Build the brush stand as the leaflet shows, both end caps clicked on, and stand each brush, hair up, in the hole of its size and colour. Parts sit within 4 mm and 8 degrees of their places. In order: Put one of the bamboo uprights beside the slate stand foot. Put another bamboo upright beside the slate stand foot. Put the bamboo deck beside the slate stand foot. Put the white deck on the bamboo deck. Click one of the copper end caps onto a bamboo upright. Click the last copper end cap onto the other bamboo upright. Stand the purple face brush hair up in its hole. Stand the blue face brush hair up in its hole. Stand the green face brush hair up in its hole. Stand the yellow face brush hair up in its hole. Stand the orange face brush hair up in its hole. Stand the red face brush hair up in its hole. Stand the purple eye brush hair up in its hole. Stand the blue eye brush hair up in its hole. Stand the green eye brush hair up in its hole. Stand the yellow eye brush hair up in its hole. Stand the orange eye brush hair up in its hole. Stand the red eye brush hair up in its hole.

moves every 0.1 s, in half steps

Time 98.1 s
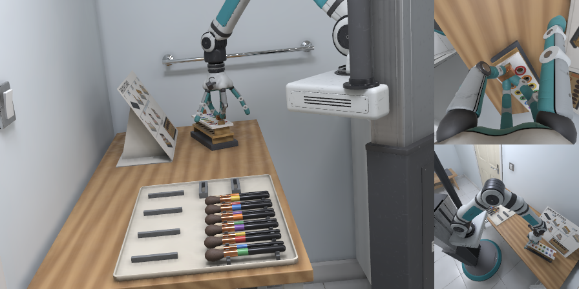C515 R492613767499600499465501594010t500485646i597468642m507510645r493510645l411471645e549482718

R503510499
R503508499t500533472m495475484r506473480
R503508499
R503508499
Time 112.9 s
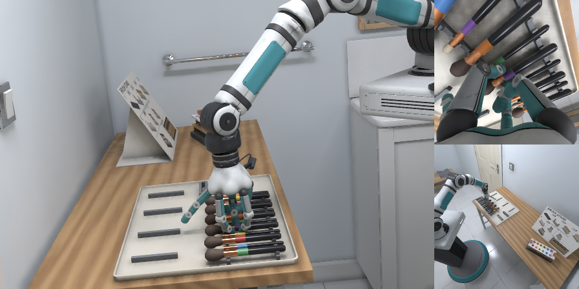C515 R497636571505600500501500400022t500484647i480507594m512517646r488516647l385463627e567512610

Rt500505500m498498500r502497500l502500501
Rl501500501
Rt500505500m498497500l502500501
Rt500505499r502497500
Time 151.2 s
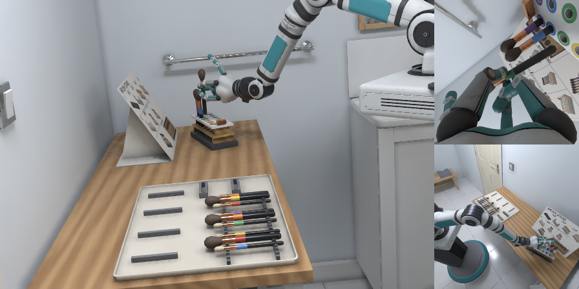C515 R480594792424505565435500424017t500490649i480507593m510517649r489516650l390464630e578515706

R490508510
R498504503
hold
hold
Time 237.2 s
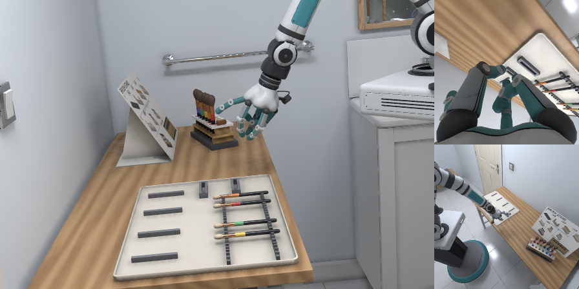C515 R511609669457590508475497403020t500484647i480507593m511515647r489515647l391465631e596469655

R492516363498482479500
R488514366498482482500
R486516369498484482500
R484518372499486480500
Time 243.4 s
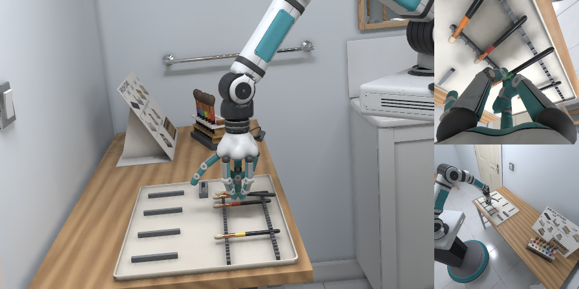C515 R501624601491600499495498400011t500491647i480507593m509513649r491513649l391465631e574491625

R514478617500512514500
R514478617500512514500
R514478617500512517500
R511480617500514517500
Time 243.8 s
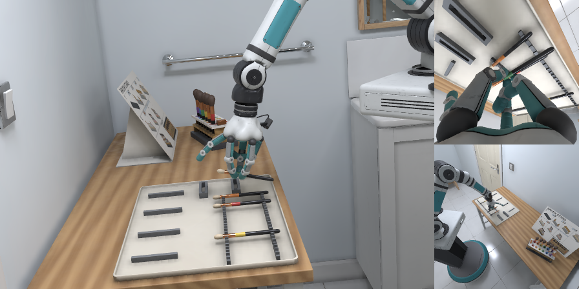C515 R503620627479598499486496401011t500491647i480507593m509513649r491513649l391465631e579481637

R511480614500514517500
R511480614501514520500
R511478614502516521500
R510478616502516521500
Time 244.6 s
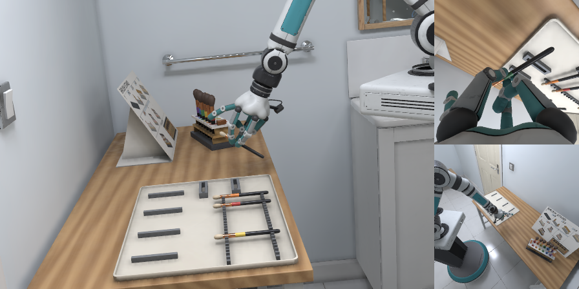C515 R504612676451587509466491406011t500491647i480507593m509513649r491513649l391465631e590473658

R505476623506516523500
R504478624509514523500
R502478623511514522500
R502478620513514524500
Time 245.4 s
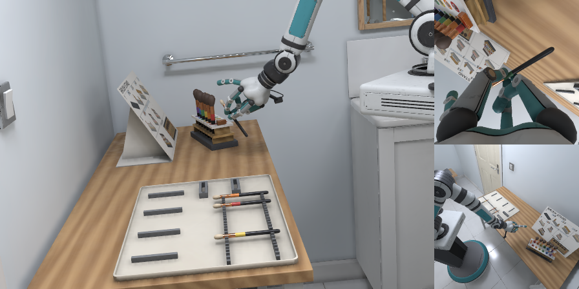C515 R502603728428562532452490413011t500491647i480507593m509513649r491513649l391465631e592476678

R498480615516510526500
R496478614519510525500
R494480615519508525500
R494480615521508526500
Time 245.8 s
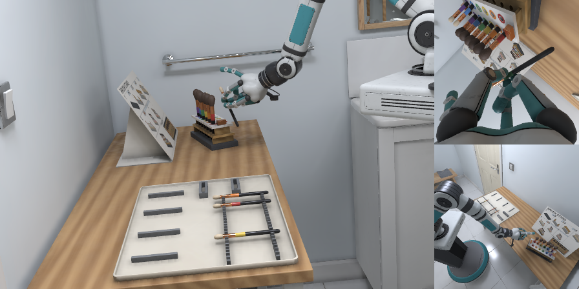C515 R500599753421543544448492415011t500491647i480507593m509513649r491513649l391465631e591483689

R494480615522508528500
R492480614525506527500
R489482614525504527500
R487484607525504527500
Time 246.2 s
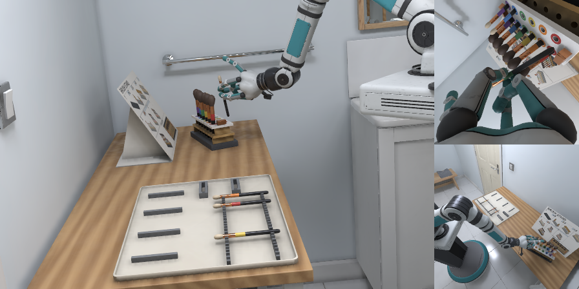C515 R497594778417518552446496416011t500491647i480507593m509513649r491513649l391465631e589496702

R485490599525502524500
R479500580519502518500
R477508562513502514500
R473512540507502507500
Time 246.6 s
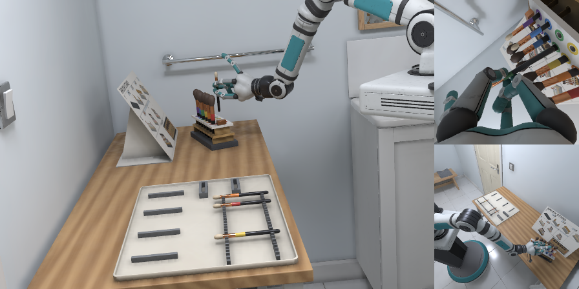C515 R492594794416501554446500416011t500491647i480507593m509513649r491513649l391465631e586512712

R474516523
R480514511502500501500
R490510508
hold
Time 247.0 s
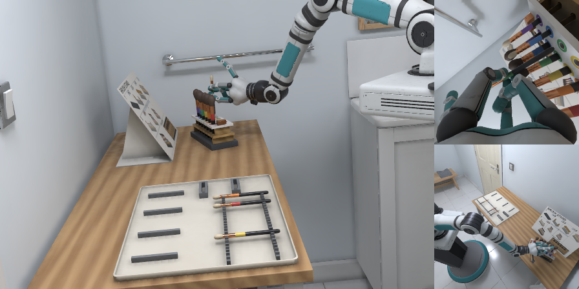C515 R488597797416500554446500416011t500491647i480507593m509513649r491513649l391465631e584519713

R500500500
R501498498
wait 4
R502498497
hold
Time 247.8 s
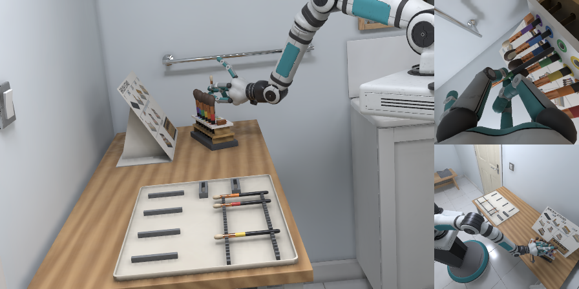C515 R488597797416500554446500416011t500491647i480507593m509513649r491513649l391465631e584519713

hold
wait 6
R504502501498500499500
R504506501497500498500
R504512498497500498500
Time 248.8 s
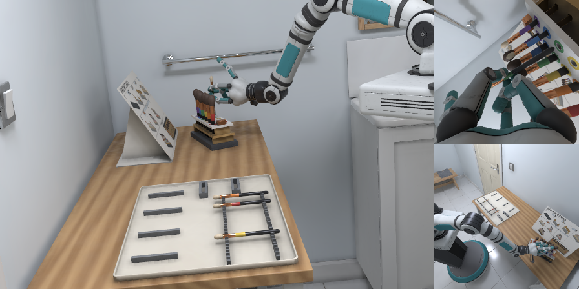C515 R488598797416501554446500416011t500491647i480507593m509513649r491513649l391465631e584519713

R504520498
R503528499
R502534501498500499500
R503536499494500491500
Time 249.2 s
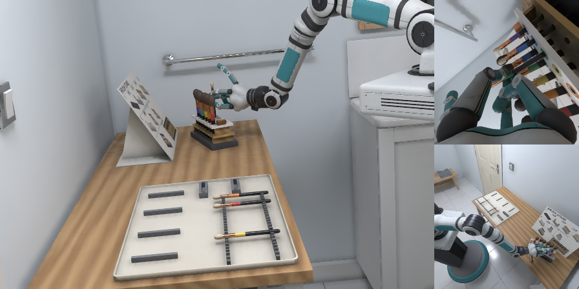C515 R488605797416503554446499416011t500491647i480507593m509513649r491513649l391465631e583523714

R503532499490500483500
R500528500482500473500
R500524500478500465500
R502516501478500468500
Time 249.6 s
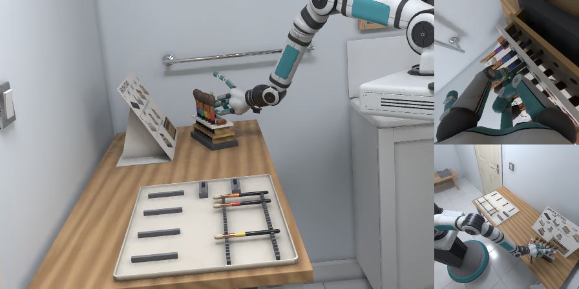C515 R488612797418524553446500416011t500491647i480507593m509513649r491513649l391465631e583520713

R503512499483500476500
R500506500492500487500
hold
R503498499
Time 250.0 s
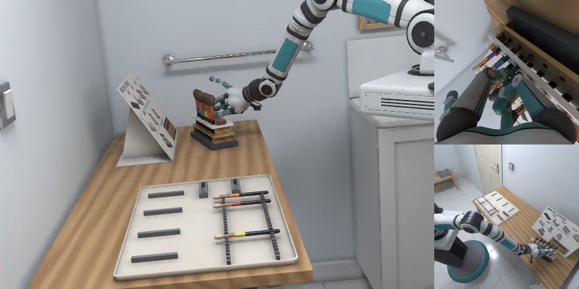C515 R488615797422537550446500416011t500492647i480507593m509513649r491513649l391465631e584518712

hold
hold
hold
Rt500498500m502501500r498501500
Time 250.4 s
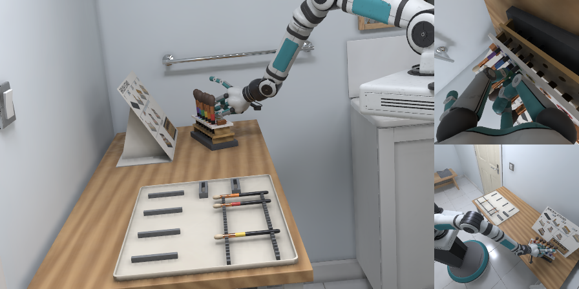C515 R488615797422537550446500416011t500492647i480507593m509513649r491513649l391465631e584517712

hold
Rt500498500
Rt500498500m502501500r498501500
Rt500498500m501502500
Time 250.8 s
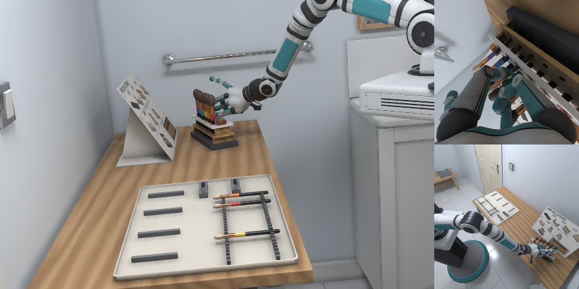C515 R488615797422537550446500416016t500489647i480507593m511514649r489515649l391465631e584517712

Rt500498500r499502500
Rt500498500
Rt500498500m501502500r500502500
Rt500498500r499502500
Rt500498500
Rm500500499
Rt500498499r500499499
Rm499499499r501499499
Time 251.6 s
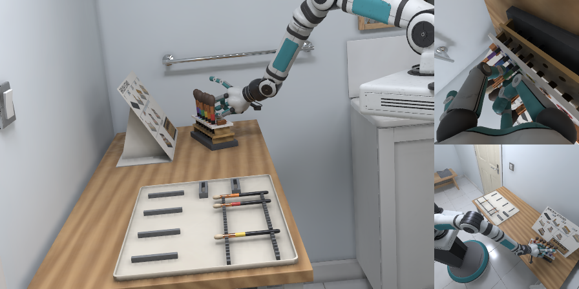C515 R488615797422537550446500416022t500484647i480507593m512517648r487517649l391465631e584517712

R508496496m499499499
R515492489m499498499r501499499
R526488477498500499500
R534482465495500497500
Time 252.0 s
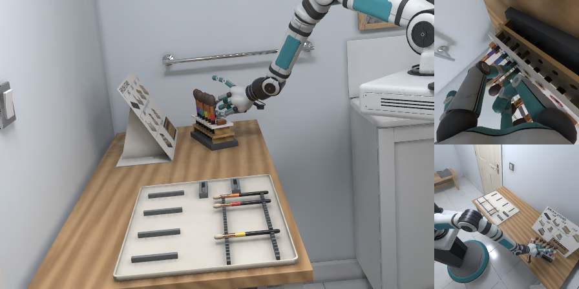C515 R492613794422538550446499416021t500483646i480507593m511515647r488516648l391465631e585514712

R539476444493502493500r501499499
R541470424489502488500
R539466401484500484500
R536464389481500482500
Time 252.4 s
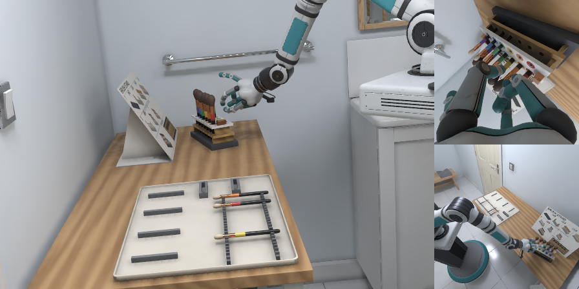C515 R500607776427549547445497417020t500483646i480507593m511515647r489515647l391465631e588497704

R531468381480500479500
R529470377480500479500
R528472376482498480500
R526474374485496480500
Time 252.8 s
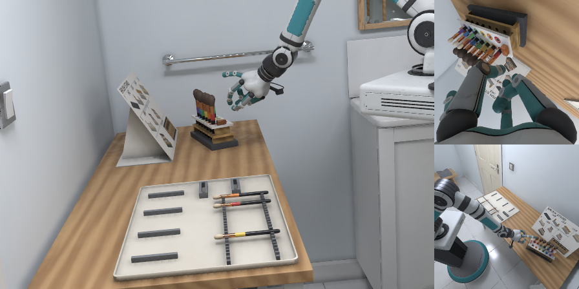C515 R507602750435565539444494417020t500483646i480507593m511515647r489515647l391465631e594481688

R523478372485494480500
R520482373486492481500
R517486373486492481500
R514488371486490481500
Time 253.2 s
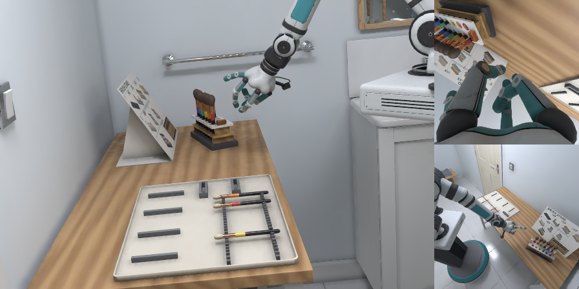C515 R511599723443577530448494415020t500483646i480507593m511515647r489515647l391465631e600471674

R512490370488488482500
R510494369489488480500
R507498366491486482500
R504502364491484482500
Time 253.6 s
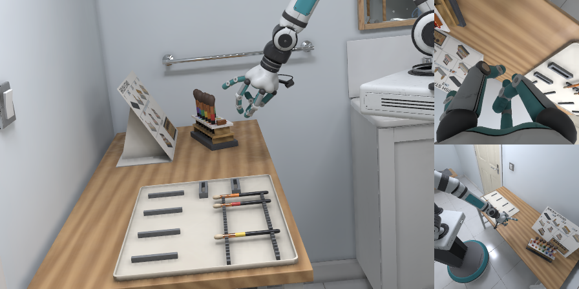C515 R513597699451585520454495411020t500483646i480507593m511515647r489515647l391465631e604466663

R502506363492484480500
R499508364492482480500
R498510365494482481500
R496512368494482481500
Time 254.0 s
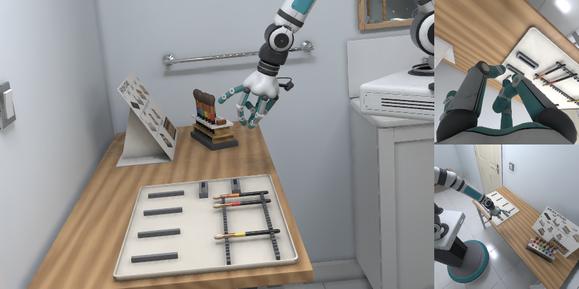C515 R514600667463592510466497406020t500483646i480507593m511515647r489515647l391465631e604465654

R493514369495482479500
R490514369495482479500
R489516368495482482500
R488520370497482483500
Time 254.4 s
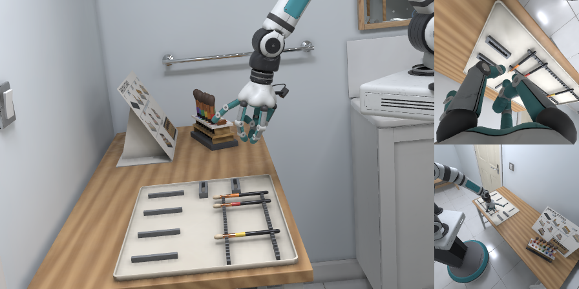C515 R512603639476597504477499403020t500483646i480507593m511515647r489515647l391465631e598468646

R485524370497482483500
R484524372499484484500
R483526374499486484500
R481528375499486484500
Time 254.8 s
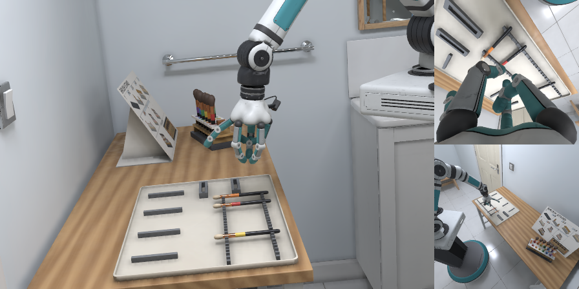C515 R509608615486599503487501401020t500483646i480507593m511515647r489515647l391465631e588475634

R480532377499488487500
R478532378500488490500
R476534379498490492500
R475534381497492491500
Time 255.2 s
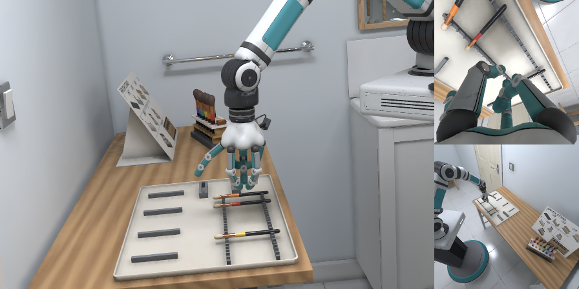C515 R504617585496600502497502400020t500483646i480507593m511515647r489515647l391465631e579487621

R478538388497492493500
R479540400498492496500
R483540423497496498500
R489536446497498498500
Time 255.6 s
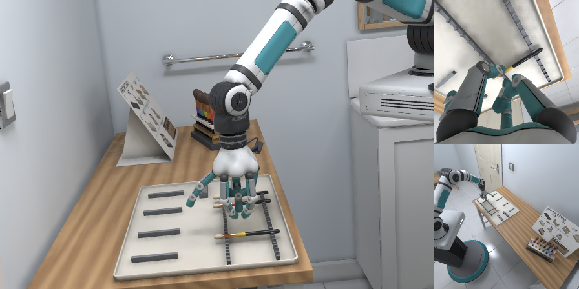C515 R500626565500600501501501400020t500483646i480507593m511515647r489515647l391465631e572503609

R495526472
R498516489
R501506498
R502502501
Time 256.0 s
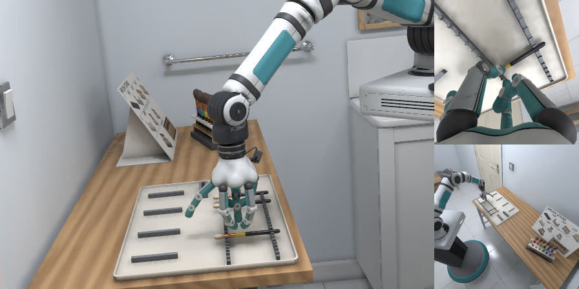C515 R499629562500600500501500400020t500483646i480507593m511515647r489515647l391465631e571508607

hold
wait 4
R502498504
hold
hold
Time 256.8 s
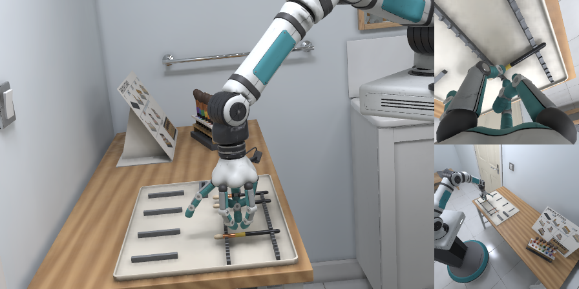C515 R499629563500600500501500400020t500483646i480507593m511515647r489515647l391465631e571508607

hold
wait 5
R502512501
R502526501
R502534501
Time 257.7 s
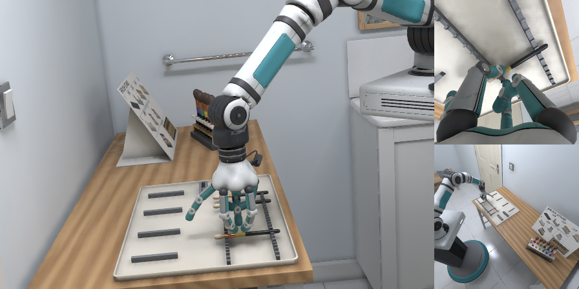C515 R499632563500600500501500400020t500483646i480507593m511515647r489515647l391465631e570510607

R500530500
R502518501
hold
R502498501
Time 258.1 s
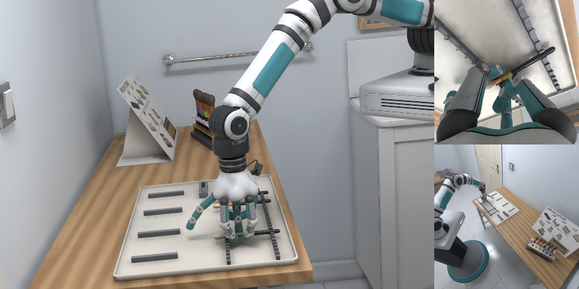C515 R499637563500600500501500400020t500483646i480507593m511515647r489515647l391465631e569513606

hold
Rt500503500m499499500r501499500
hold
Rm499499500r501499500
Rt500503500m499499500r501498500
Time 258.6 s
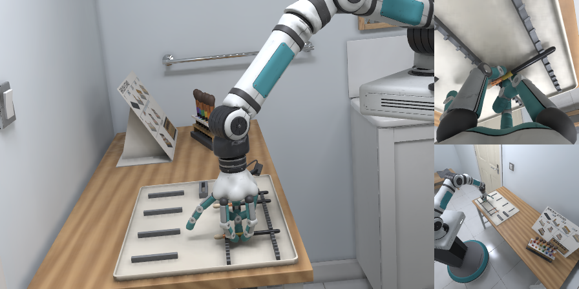C515 R499637563500600500501500400017t500486646i480507593m511514647r490514647l391465631e569513606

Rm499499500
Rt500503500m499499500
Rt500503500m499499500r501499500
Rm499499500r501499500
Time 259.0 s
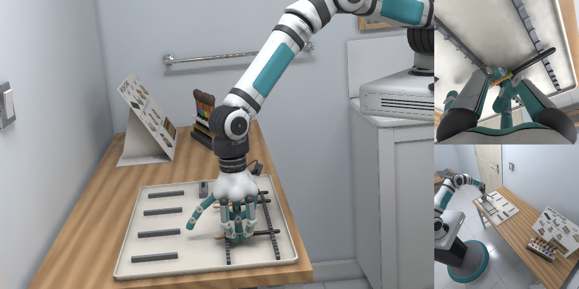C515 R499637563500600500501500400013t500489647i480507593m509513647r491513647l391465631e569513606

Rt500503499
Rt500503499r501498500
hold
Rm499498500
Rt500503499
hold
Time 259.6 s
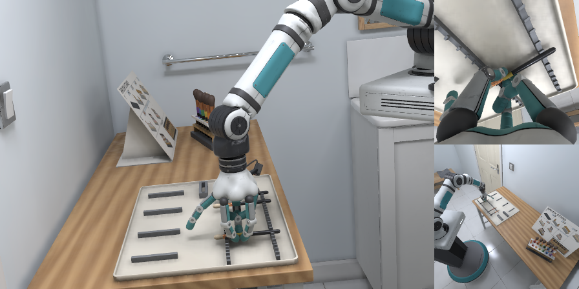C515 R499637563500600500501500400012t500490647i480507593m509513648r491513648l391465631e569513606

R502492501
R503482502t500503499r500498499
R503470507
R502460518499500502500
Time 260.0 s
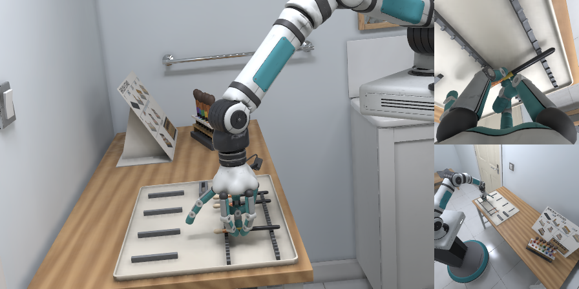C515 R499633564500600500501500400012t500490647i480507593m509513648r491513648l391465631e570510607

R502456540499502504500
R503456563498504506500
R503462587499506509500
R503468602498508511500
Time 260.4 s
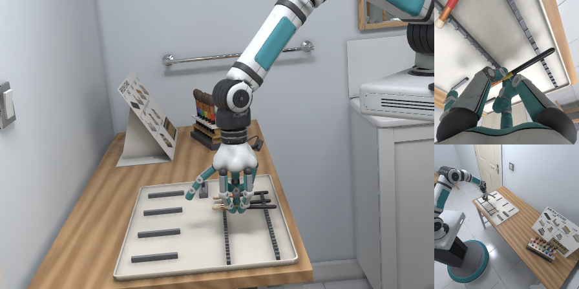C515 R499624579494600499498499400012t500490647i480507593m509513648r491513648l391465631e573498614

R503470612498508513500
R504472614497508515500
R504472614497510518500
R504472614497510518500
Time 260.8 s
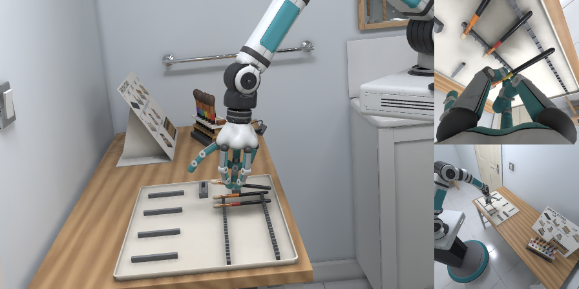C515 R498618603482598497492495400012t500490647i480507593m509513648r491513648l391465631e578486627

R506474614499510519500
R506474614499512519500
R505474613499512519500
R505476613499512519500
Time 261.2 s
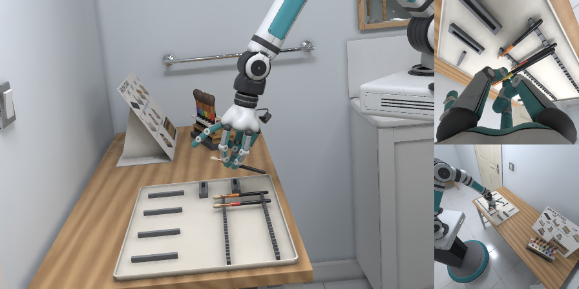C515 R499613627468595497484492402012t500490647i480507593m509513648r491513648l391465631e584477639

R505478613501514520500
R505476613502514521500
R505476613501514523500
R504478614501514523500
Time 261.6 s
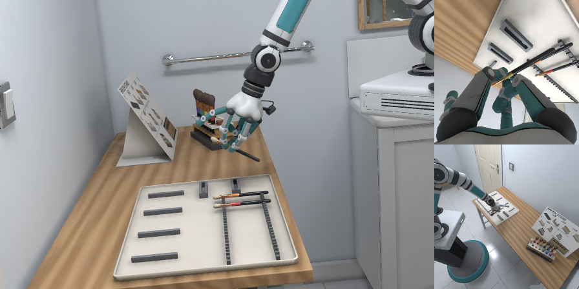C515 R499609648455589501477489403012t500490647i480507593m509513648r491513648l391465631e589472649

R504478617504514522500
R503478619507514522500
R505478620507514522500
R505480623509514523500
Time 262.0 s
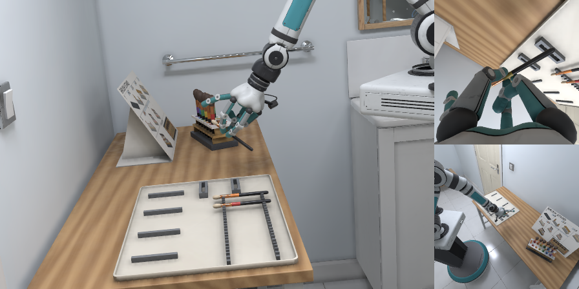C515 R498604676440580510468488406012t500490647i480507593m509513648r491513648l391465631e593471657

R506480621509514523500
R506480618509514523500
R505482615510514524500
R505484615513514524500
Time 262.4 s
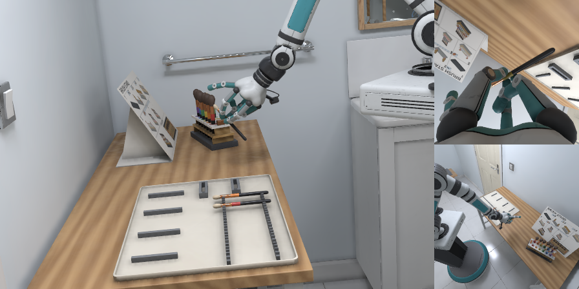C515 R498601702429567521461488409012t500490647i480507593m509513648r491513648l391465631e594472667

R504484614513514524500
R504484614513514524500
R504484614514512522500
R505486613516512523500
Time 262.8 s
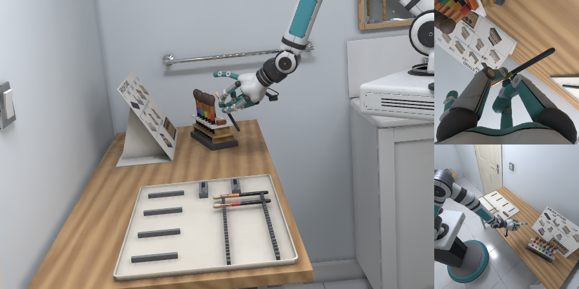C515 R498597727422552534455489411012t500490647i480507593m509513648r491513648l391465631e592476677

R504486614517510524500
R504488614518510522500
R505488615518510522500
R505488613520510524500
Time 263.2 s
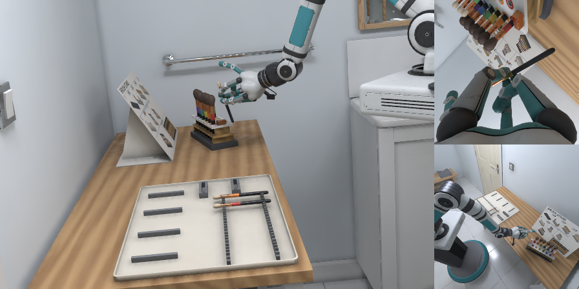C515 R498594752417533545450493414012t500490647i480507593m509513648r491513648l391465631e590484689

R505490613522508525500
R503490612523508526500
R501494608523506523500
R496498597521506522500
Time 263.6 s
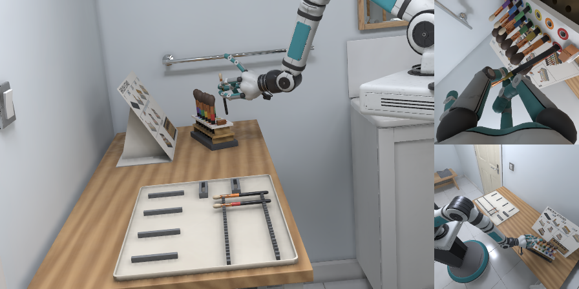C515 R497593776415511552447498415012t500490647i480507593m509513648r491513648l391465631e588497703

R490506578517504517500
R484512559512504511500
R479516541507502507500
R479518524
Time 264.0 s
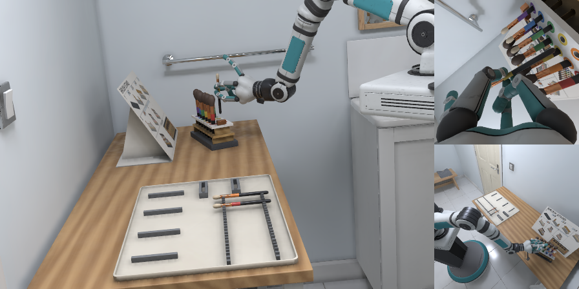C515 R493595788416500554446500416012t500490647i480507593m509513648r491513648l391465631e585511710

R482514512
R488506506
hold
R502500501
